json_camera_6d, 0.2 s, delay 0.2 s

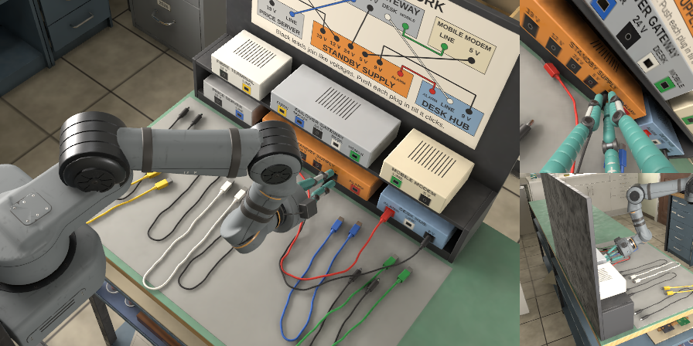R 152 14 1503, 62 -33 72, 27 -77 -58, 14. Base. Camera 1257, 4 -60 -80
{"arm": {"position": [0.152, 0.014, 1.503], "rotation": [-0.740, -0.553, 0.384, 0.269, -0.766, -0.584], "gripper": 0.014}, "base": [0.000, 0.000, 0.000]}

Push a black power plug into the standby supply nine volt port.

{"arm": {"position": [0.152, 0.013, 1.503], "rotation": [-0.740, -0.553, 0.383, 0.269, -0.766, -0.584], "gripper": 0.028}, "base": [0.000, 0.000, 0.000]}
